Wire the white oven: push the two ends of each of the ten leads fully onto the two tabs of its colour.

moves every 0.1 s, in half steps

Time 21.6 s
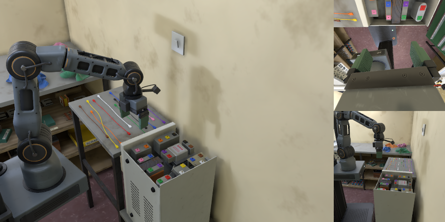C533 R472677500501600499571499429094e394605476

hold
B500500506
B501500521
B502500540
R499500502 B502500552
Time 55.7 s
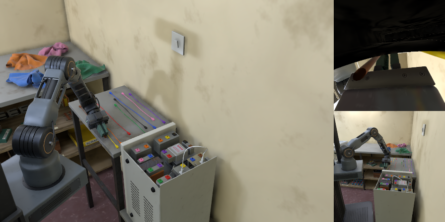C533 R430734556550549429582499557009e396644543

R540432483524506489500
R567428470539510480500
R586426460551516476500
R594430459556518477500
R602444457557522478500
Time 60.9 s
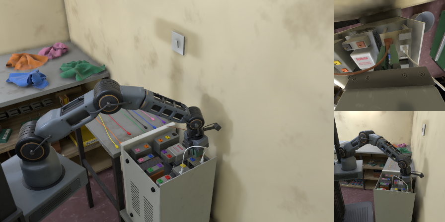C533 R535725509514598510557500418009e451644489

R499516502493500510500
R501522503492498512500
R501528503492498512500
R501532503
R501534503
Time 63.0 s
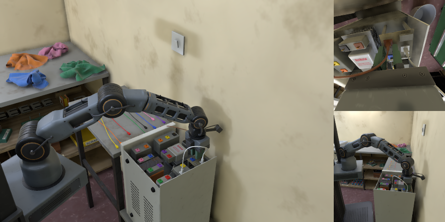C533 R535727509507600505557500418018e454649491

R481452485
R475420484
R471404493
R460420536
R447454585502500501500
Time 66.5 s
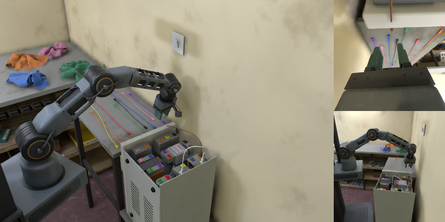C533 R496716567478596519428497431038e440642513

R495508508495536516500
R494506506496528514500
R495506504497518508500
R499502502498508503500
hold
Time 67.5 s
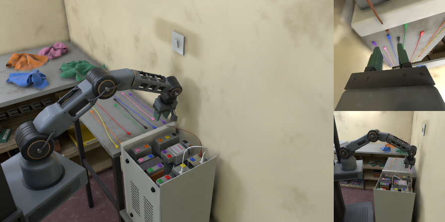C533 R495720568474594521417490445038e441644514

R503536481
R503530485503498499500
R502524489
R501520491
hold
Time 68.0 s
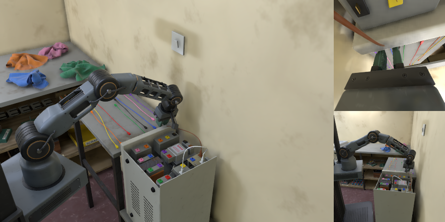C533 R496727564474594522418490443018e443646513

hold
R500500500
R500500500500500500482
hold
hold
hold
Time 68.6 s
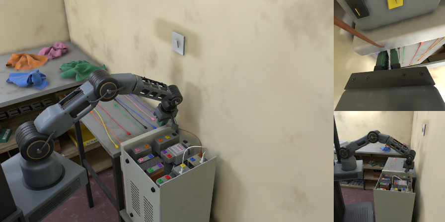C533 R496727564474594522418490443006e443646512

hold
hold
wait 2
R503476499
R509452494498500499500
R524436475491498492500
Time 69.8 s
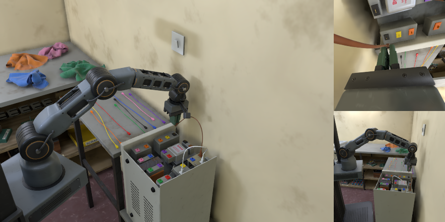C533 R514711544496600498417495444006e443641507

R580512411464496467500
R565536426468498469500
R547546447475498476500
R531542468484498485500
R514526485491498492500
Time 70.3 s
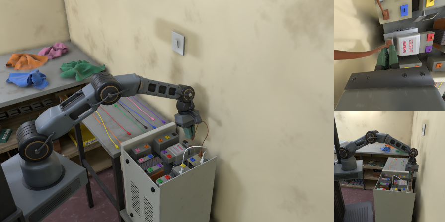C533 R529718527519595473418500443006e447646506

hold
hold
hold
R496512507
R492522512
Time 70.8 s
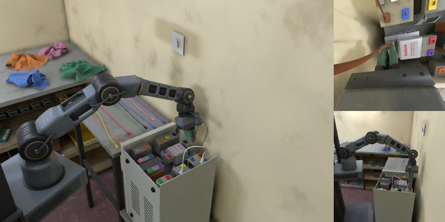C533 R529720527520594472418500442006e447647506

R492524512
R493520507500502500500
R495516504
R498512503
R498508503
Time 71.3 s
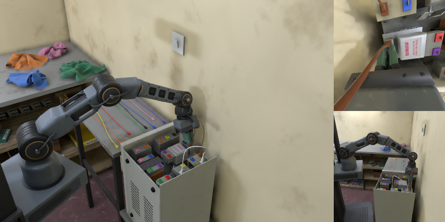C533 R528725529520594472418500443006e447649508

R497502505
R495500508
R493500510
hold
hold
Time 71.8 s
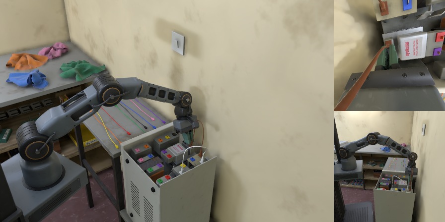C533 R528726529520593471418500443006e447649508

R493500510
R493500510502498504508
R495500508506498506500
R496500507512500508500
R495500508513500509500
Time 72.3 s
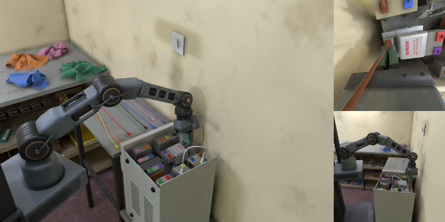C533 R527726530518595474418500443007e448649508

R496500507513500509500
hold
hold
R499500504
R501500503
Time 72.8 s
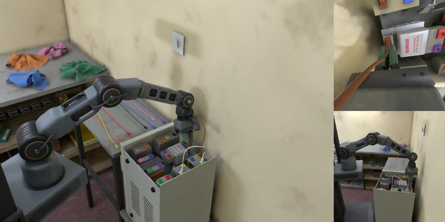C533 R527726531514597479418500443006e448649507

hold
R499500502502500501490
R500500500508500505500
R501500498512500508500
R501506498510500507500
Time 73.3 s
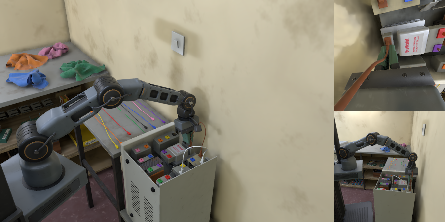C533 R527726531511598485418500443006e449649506

R501514498
R501520498
R501524498
R501528498
R501528498
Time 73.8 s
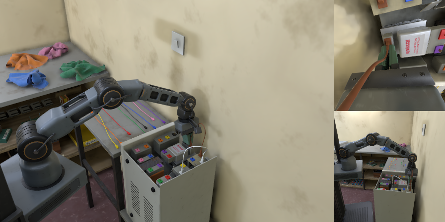C533 R527727531511598485418501443005e449650505

R501530498
hold
hold
R500524500
R500516500
R500508500
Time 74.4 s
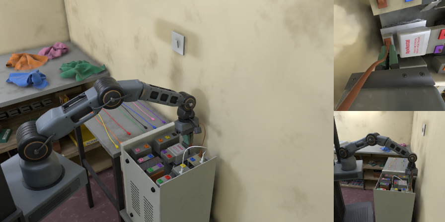C533 R527727531511598485418501443005e449650505

R500504500501500503513
R500502500
hold
hold
R499496502
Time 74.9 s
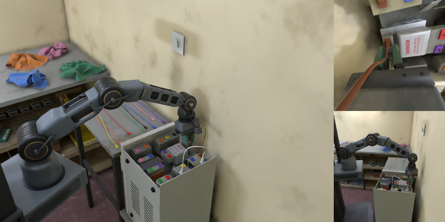C533 R527727531510598485418500443018e449650505

R493478510
R487456520500496500500
R482436524494480498500
R483426522488464500500
R484430518482448502500
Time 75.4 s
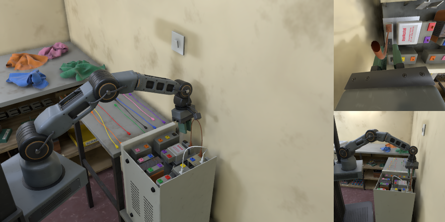C533 R523713536513597482430496429018e445643507

R481442514476440504500
R467466517473436504500
R454486523472436506500
R442500527471438507500
R436506528472440510500
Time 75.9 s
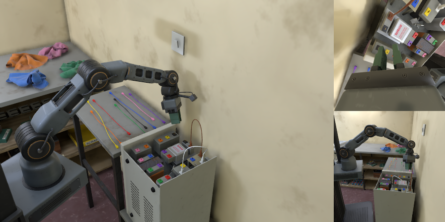C533 R512707541523592468480472406018e436635511

R434508528471440512500
R435508529468440512516
R435510529467442514500
R436510528465444518500
R435512527465444520500
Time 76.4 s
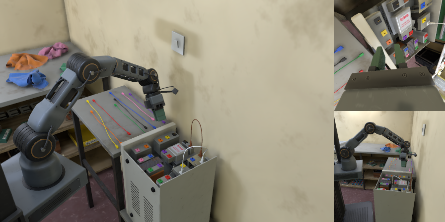C533 R495709549531584456534446423031e426631517

R436512528464446522500
R436514528462448521500
R436518528461448523500
R436520528460448524500
R439520527460450524500
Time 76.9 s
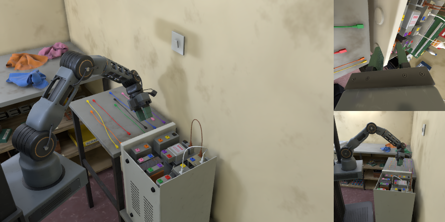C533 R478714557539573445573439471034e419632524

R439522527459452526500
R439524527458454528500
R439526527457456529500
R439526527456456531500
R444528523455458533500
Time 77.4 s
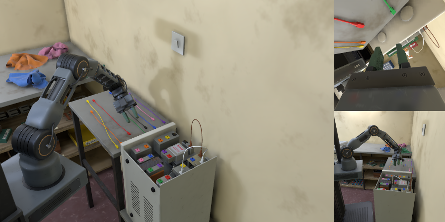C533 R462720564547561436588461527034e412638534

R455532518455462533500
R475540505457466529500
R493544496461470527500
R504540491470478524500
R504530493480486516500
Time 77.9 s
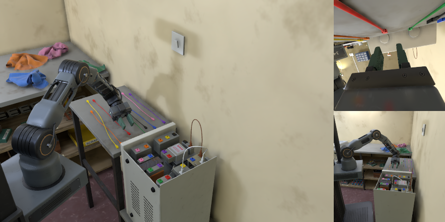C533 R458730565551550430582497557034e409648541

R503516495490492508500
R501504498
hold
hold
R500512500500500500484
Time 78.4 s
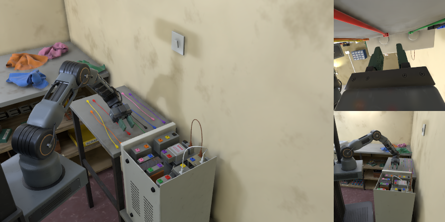C533 R458732564552549430580500559034e410649542

R501524498
R501526498
R501520498
R500516500
R500514500
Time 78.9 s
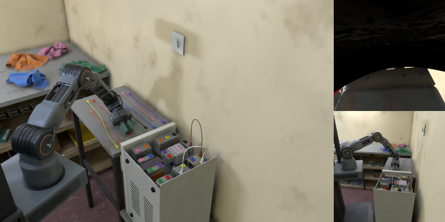C533 R458737564552549430580500559018e411653544

hold
hold
R500504500500500500482
hold
hold
hold
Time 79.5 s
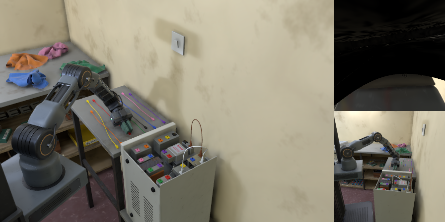C533 R458737564552548430580499559010e411654544

hold
hold
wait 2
R501482496502500501500
R503456492506502499500
R514438483523506491500
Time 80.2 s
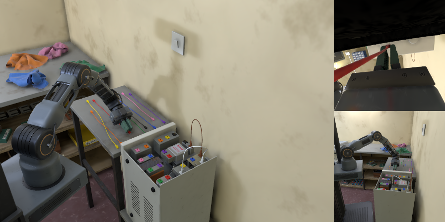C533 R458733564552550431581498559009e410650542

R525434469541512481500
R533432460550518478500
R536434456555520478500
R537442455555522481500
R542452451557524482500
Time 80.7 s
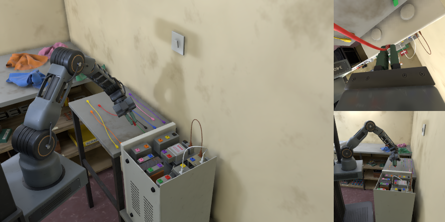C533 R467717553554567449584461537009e410626524

R547466447558526485500
R551476445557528490500
R556486441556530491500
R558494437555530493500
R559498436554530497500
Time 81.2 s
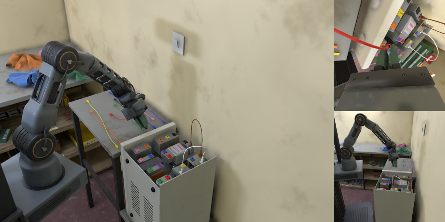C533 R481711538551582475583445489009e411615504

R558498437555532500500
R558500437553534503500
R558500437553534506500
R554504442549534508500
R551506447546532511500
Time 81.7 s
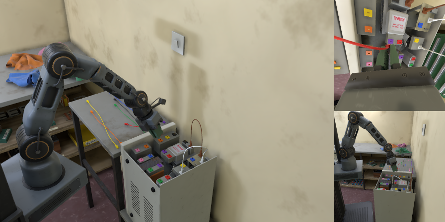C533 R495711521544590503574466442009e415612491

R545520453543532514500
R541534460542530513500
R532538469536526511500
R524530478527520510500
R510518488514512507500
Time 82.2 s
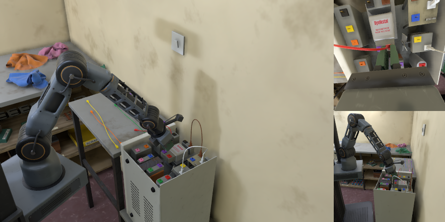C533 R505719511537590523558497419009e426617485

R504508498506504502500
hold
hold
hold
hold
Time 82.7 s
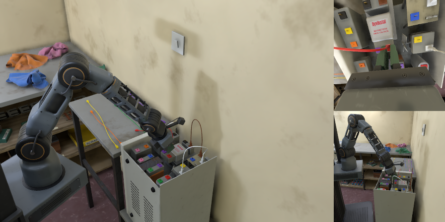C533 R506720511537589525557500418009e427618485

R498502499499500502507
R493510496
R487520491499500502500
R484524492499500502500
R487522494
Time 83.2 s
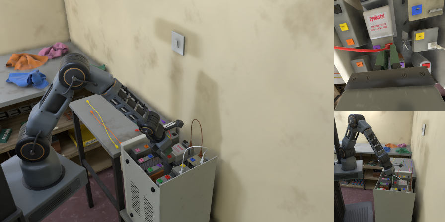C533 R504723509536590525557500418009e428618485

R493518496499500502500
R498514499
R500510500
R499506502499498502500
R496502499494498513500
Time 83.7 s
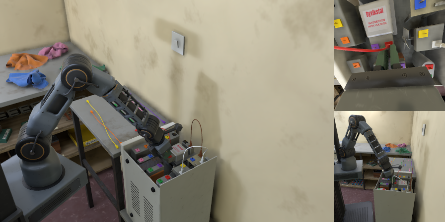C533 R503726509535591524557500418009e429619485

R492500497485500526500
R491498496479500532500
R491498496476500532500
R493498496482500524500
hold
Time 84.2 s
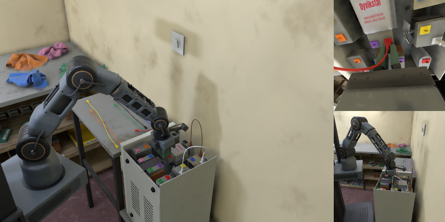C533 R502725508513599509557500418010e432622488

hold
hold
R501502503499500502490
R502502504
hold
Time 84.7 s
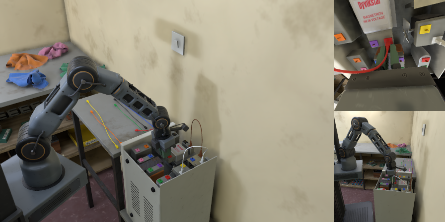C533 R502725508512599508557500418009e433622488

hold
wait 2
R502508501
R502514501501500503500
R502520501499500504500
R502526501498500503500
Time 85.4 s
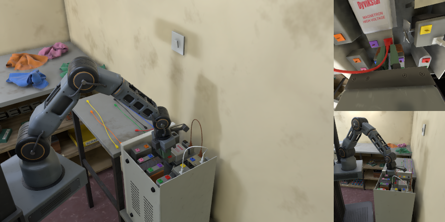C533 R502726508511599508557500418009e434623488

R502530501
R502530501498500503500
R501528503
hold
R499526502
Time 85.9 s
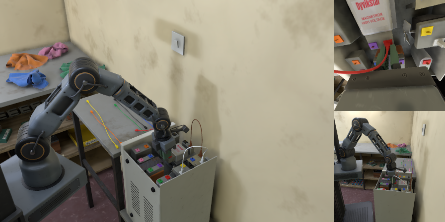C533 R502727508512599508557500418009e434624489

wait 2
R500520500
R500514500
R498506499
R498502499498500503510
R498500499498500503509
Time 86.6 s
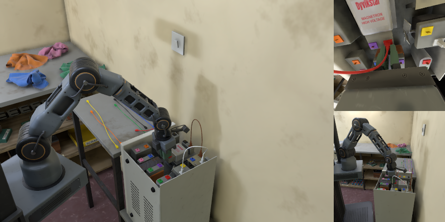C533 R502727508511599507557500418009e434624489

hold
hold
hold
hold
R498496499
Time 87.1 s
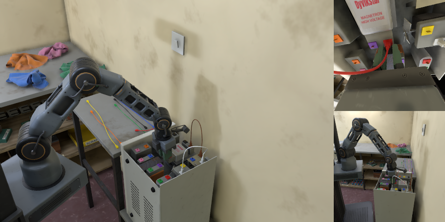C533 R502727508509599506557500418018e434624489

R490478493
R480452487
R475418484
R473398494
R463420542
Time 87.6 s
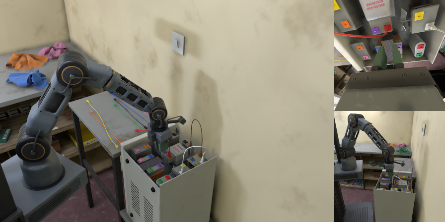C533 R497712505510599506557500418018e424616486

R455456595
R450486627
R450500632499498502500
R447506632
R448506634501500503500
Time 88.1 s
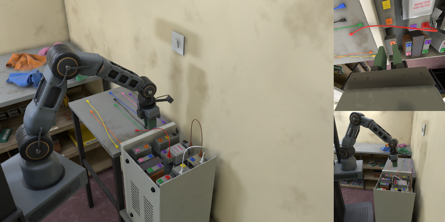C533 R484706536509599506557499418018e417614495

R451506626
R457506613
R466504588
R476502563
R488502533499500502500
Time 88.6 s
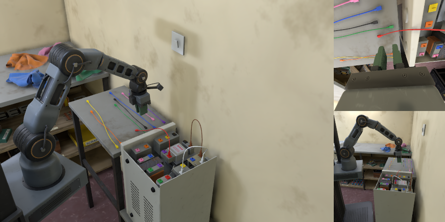C533 R474707562509599506557500418018e416618507

hold
hold
R500500500
R499500502503502499520
R492500505507510504500
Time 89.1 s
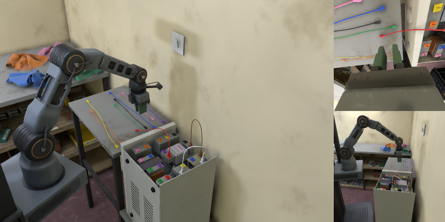C533 R473707563508600506557500418018e416619508

R484500506511520509500
R476502511513534516500
R471506512517544521500
R471520512519550526500
R473532511518554531500
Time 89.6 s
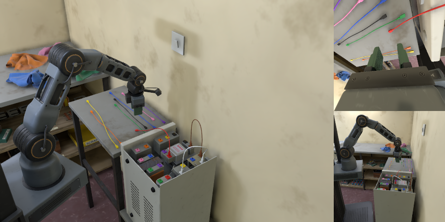C533 R467709566496598519526519405038e416618506

R478540512516556534500
R482542510515556536500
R486542507514554538500
R490544508513552539500
R493542507511546538500
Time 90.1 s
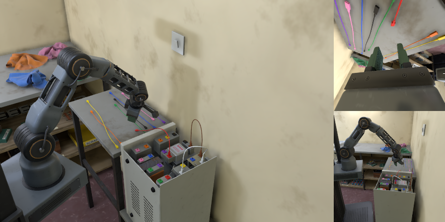C533 R463720569479590538469530410038e423622508

R496538507508540536500
R497528505503530528500
R498520503501520520500
R499510502501510510500
R500502500501504503500
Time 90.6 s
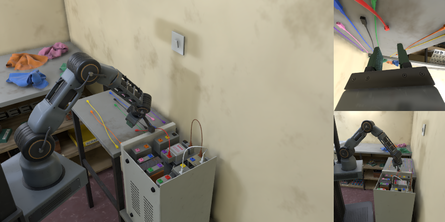C533 R462727570469583547442523422038e429627510

hold
hold
R503520502501500498480
R508538503499498497500
R508544503
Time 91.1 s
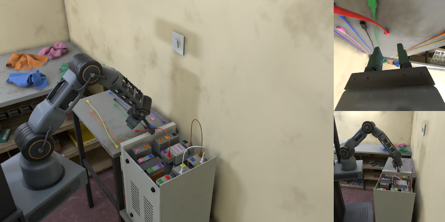C533 R462731570470583547442524422038e430630511

R508536503498500499500
R506528502
R506520502
R504510501
hold
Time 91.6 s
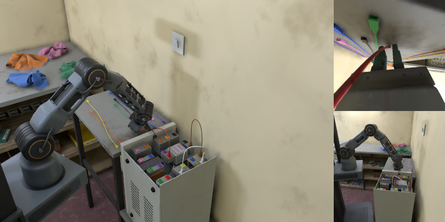C533 R464738571470583547442523422018e433634513

hold
R500500500498500499482
hold
hold
hold
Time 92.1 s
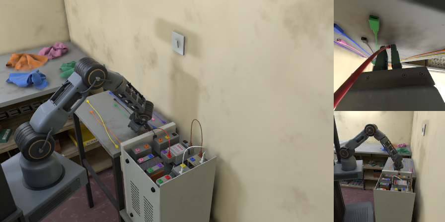C533 R464738571471584546443523422010e433634513

hold
hold
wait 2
R502476497
R505448489501498498500
R511424469503492488500
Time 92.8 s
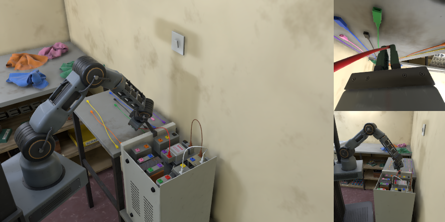C533 R465733570471584546443524421009e431631511

R517416449503484478500
R524414427502476468500
R529420412502472461500
R538440398501470458500
R546464389498468456500
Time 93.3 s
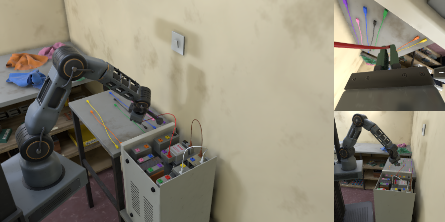C533 R471712550488589544470539413009e420616496

R551484383494468458500
R552494381493468460500
R553498379493468460500
R554500380490468460500
R553500379487468461500
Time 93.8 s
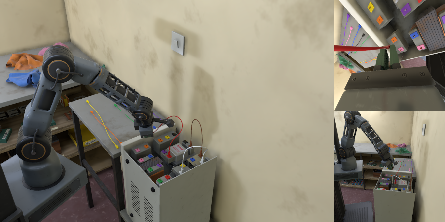C533 R485710519509592539511538408009e416611484

R553500379485468461500
R557502380483468460500
R559508384482468462500
R555526397480470465500
R547544414480474468500
